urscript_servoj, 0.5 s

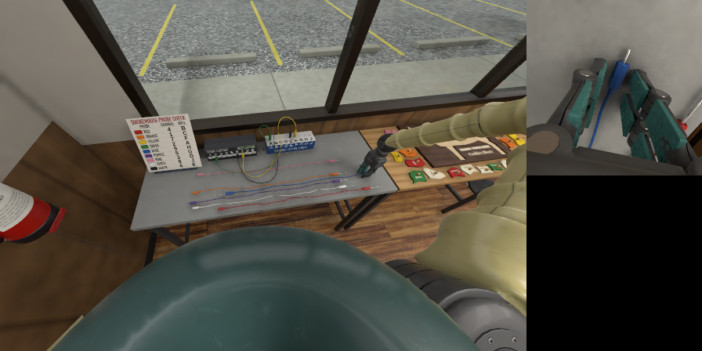R joints 116 57 11 90 -65 -36 91, 641 -638 18, 0 0 -100, -99 -16 0, 28. Torso joints 809. Base. Head -6 55. Camera 122 -14 826, 57 -5 -82, -10 -99 0
servoj([2.0301, 0.9868, 0.1833, 1.5706, -1.1402, -0.6207, 1.5845])
rq_move(192)
set_torso([0.809])
set_base([0.000, 0.000, 0.0000])
set_head([-0.1002, 0.9644])

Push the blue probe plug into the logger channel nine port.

servoj([2.0068, 0.9930, 0.2002, 1.5534, -1.1241, -0.6187, 1.5592])
rq_move(235)
set_base([0.000, 0.000, -0.0004])
set_head([-0.1024, 0.9631])
